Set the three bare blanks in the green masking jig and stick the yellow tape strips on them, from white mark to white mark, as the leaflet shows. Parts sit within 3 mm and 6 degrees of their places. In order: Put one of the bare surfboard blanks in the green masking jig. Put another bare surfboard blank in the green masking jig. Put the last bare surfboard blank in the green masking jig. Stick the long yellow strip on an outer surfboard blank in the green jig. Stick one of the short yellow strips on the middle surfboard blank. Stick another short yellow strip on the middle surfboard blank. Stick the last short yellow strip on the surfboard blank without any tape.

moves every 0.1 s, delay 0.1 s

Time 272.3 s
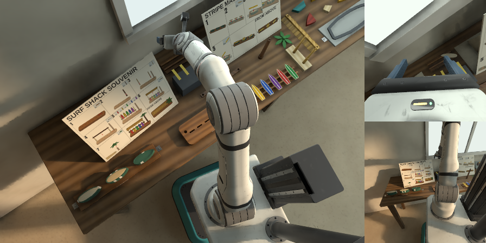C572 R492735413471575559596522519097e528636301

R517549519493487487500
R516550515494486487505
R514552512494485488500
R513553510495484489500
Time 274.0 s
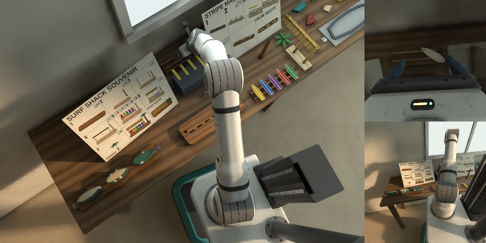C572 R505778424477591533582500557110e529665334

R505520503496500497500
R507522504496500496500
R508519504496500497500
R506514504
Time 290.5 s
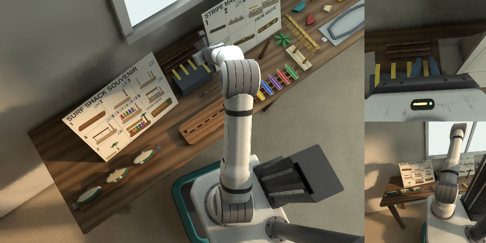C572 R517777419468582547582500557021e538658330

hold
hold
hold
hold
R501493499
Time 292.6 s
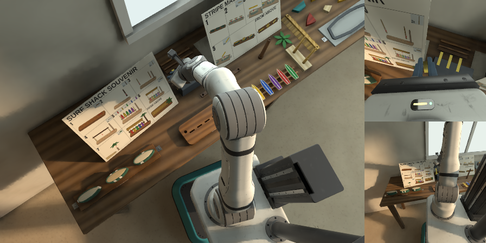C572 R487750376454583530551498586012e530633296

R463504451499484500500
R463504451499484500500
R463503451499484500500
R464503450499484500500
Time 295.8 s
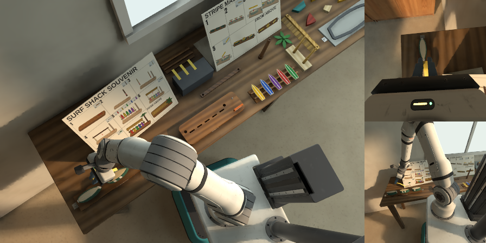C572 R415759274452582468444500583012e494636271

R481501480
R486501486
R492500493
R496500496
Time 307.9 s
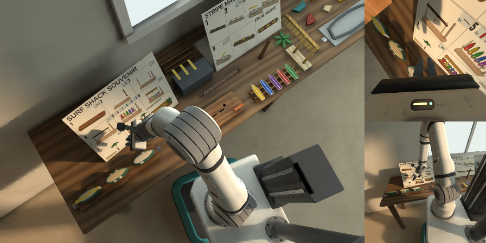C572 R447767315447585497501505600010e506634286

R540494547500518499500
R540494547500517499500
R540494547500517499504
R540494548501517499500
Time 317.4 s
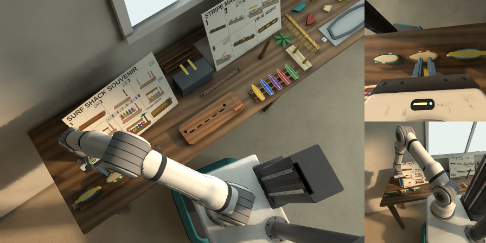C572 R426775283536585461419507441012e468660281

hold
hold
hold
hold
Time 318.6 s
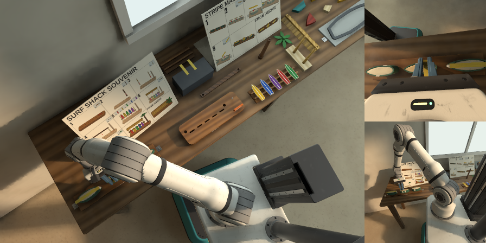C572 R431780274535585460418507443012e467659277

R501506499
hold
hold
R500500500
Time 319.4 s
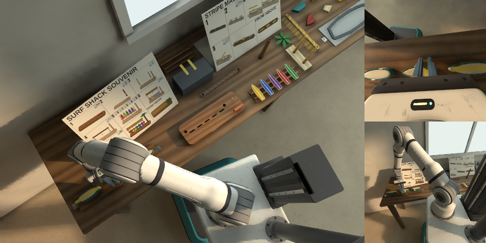C572 R432784273535585460418507443012e466661277

hold
hold
R501497500
R501492500
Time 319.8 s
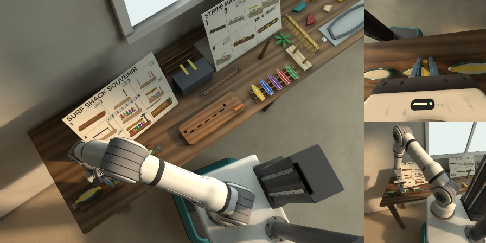C572 R432784273535585460418507443019e466661277

R498490504499500501491
R494493510498500503500
R492497513497500504482
R493500511497500503500
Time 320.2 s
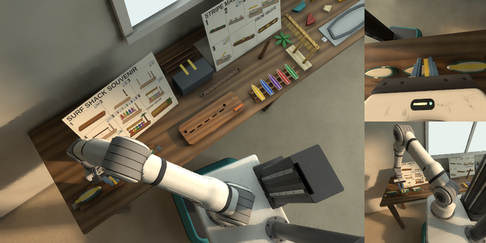C572 R431781275534585459418505443013e467659278

R495501507498500502500
R497501505
R498500503500500501500
hold
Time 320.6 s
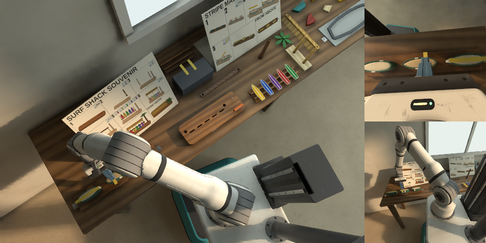C572 R429781278531585457418500443000e467661281

hold
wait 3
R501502497
R502505496
R502506496
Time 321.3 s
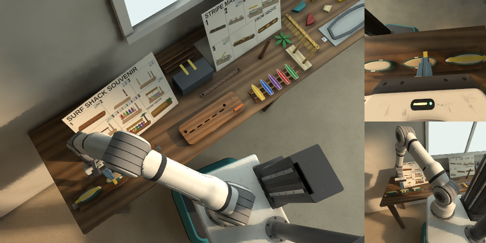C572 R429781278530585457418500443000e467661281

R501504499
R500502500
hold
hold
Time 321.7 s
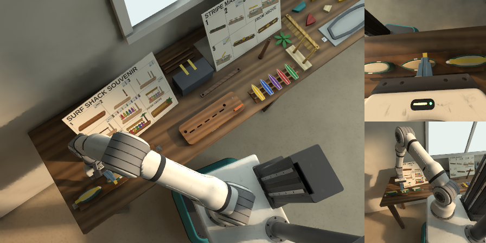C572 R429783277530585457418500443000e467661280

hold
hold
hold
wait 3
R501494500
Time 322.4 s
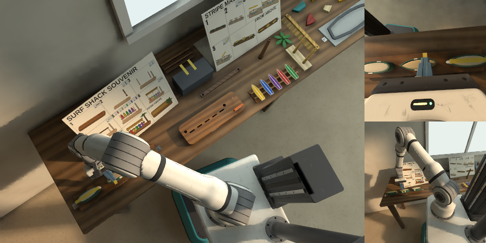C572 R429783277530585457418500443000e467661280

R501488501500501500500
R504482505500506501500
R507481509500511502500
R510485514500516503500
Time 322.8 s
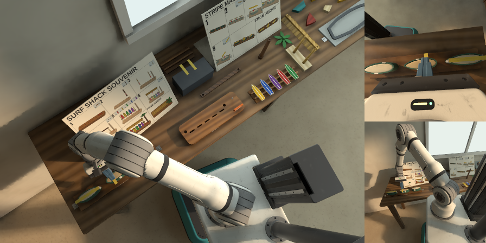C572 R430778278527585455415500447000e469658281

R512490518500518504500
R513494520501520504500
R513495520501520503500
R513495520501520503500
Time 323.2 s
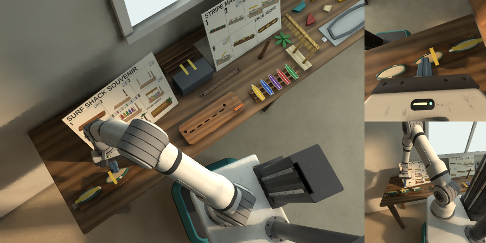C572 R435774285511586451404495471000e478651285

R513495520501520503514
R514494521501521503508
R514495521500521503500
R514495522500520503500
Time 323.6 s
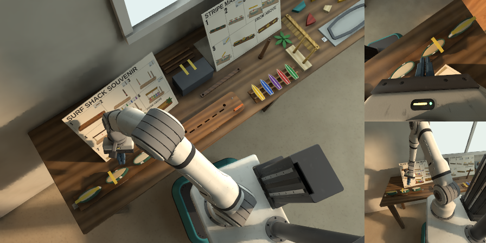C572 R440772294493587451400491499006e488646289

R514496523501520502500
R515495523501520502500
R515495523501520502500
R516495524501520502500
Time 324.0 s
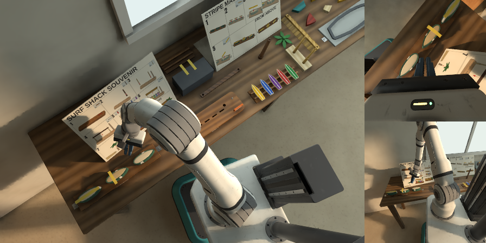C572 R446770303476587456405488527006e496642292

R516496524501521501500
R516496525501521501500
R516496525500520501504
R517496526500520501500
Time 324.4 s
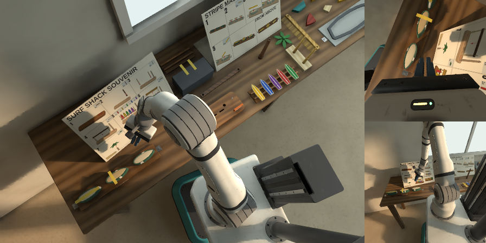C572 R452768313463587466417486554006e505639294

R517496526500520501500
R518496526500520501500
R518496527500520500500
R518496527500521500500
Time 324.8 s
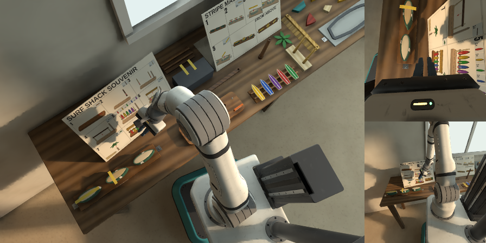C572 R459767324454586477435485575010e512637296

R518496527500521500500
R519496527500521501500
R520496528500520501503
R521496528499520501500
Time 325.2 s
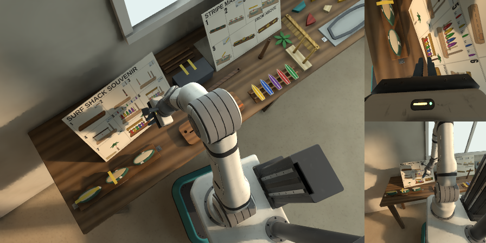C572 R467765335448585492460485591010e518635296

R521496528499520500500
R522496528499521500500
R522496528499521501500
R522497528499521501500
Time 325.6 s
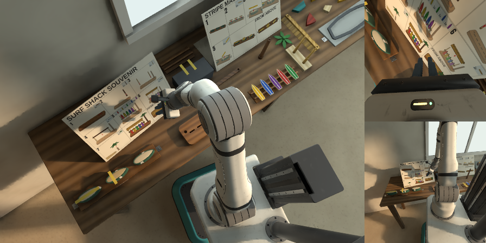C572 R476763346447585505488486598013e523634297

R523497529499520501500
R523497530499520501500
R523498530499521501504
R522499530499521502500
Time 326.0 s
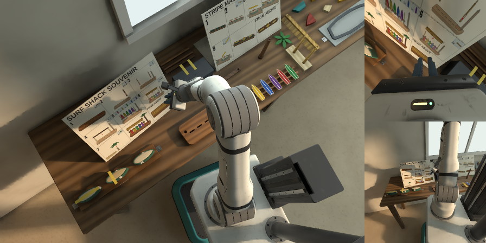C572 R485762358449584519516488598013e528634299

R521499531498520502500
R520500532498520502500
R520501533498520502500
R519502534499521502500
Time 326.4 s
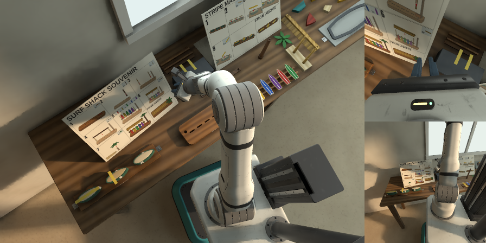C572 R494762371454583530544492590017e531635302

R518503535499521502500
R517504536498520503500
R516504536498520503504
R515504532499518503500
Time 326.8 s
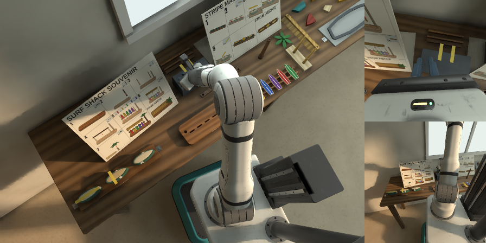C572 R501764385461583540568497574017e532639307

R512503527500515502500
R509502519500511502500
R505501513500507501500
R503501507500504501500
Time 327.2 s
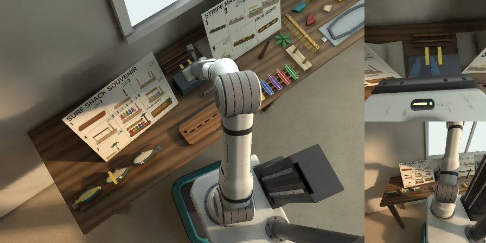C572 R506765395466582546581500559021e533642312

R501500504
R501500502500501500500
hold
hold
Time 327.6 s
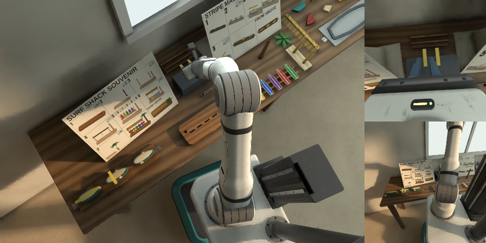C572 R506765397467582547582500557021e533643313

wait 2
R497503504
R494506508
R489512514
R486515518
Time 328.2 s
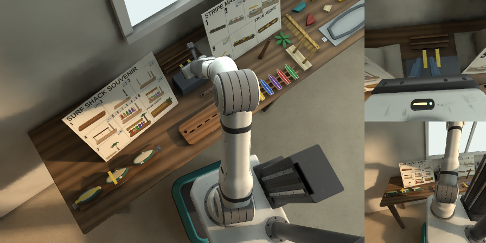C572 R505767398467582547582500557021e532644315

R486517518
R488517516
R493513509
R498509504
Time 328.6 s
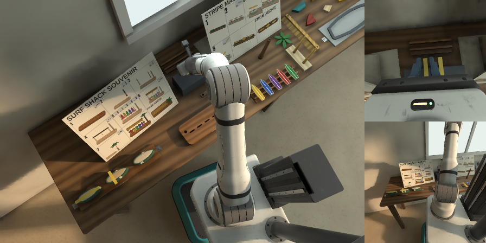C572 R500773405467582547582500557021e528651322

R500505500
R500503500
hold
R500500500
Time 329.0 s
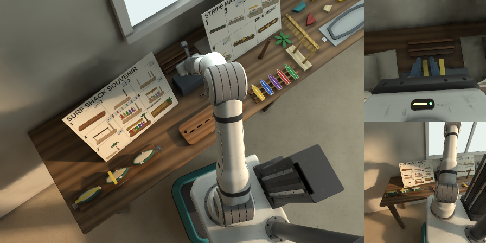C572 R499776406467582547582500557021e528653324

R500500500500500500488
hold
R500500500
hold
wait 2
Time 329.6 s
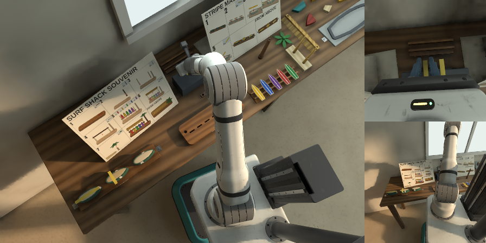C572 R499776406467582547582500557015e528653324

hold
hold
hold
R500494499
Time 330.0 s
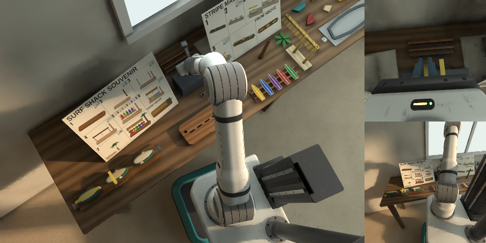C572 R499776406467582547582500557012e528653324

R501487497
R500478494500497500500
R499475490499493499500
R496475484499488499500
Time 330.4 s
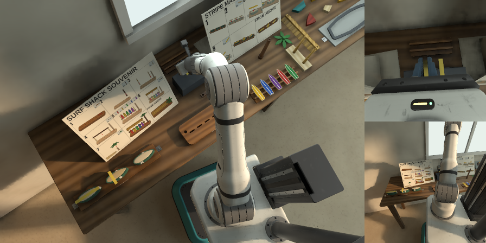C572 R499772405467582547581500558012e529650321

R494478478498483499500
R492480475497480499500
R493481474496479499500
R492481473496479499500
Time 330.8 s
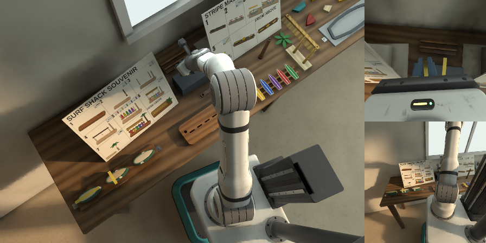C572 R497762397459584537567500574012e531644314

R492482473496479499500
R490483473496479499500
R489485474497479499500
R487487473497479499500
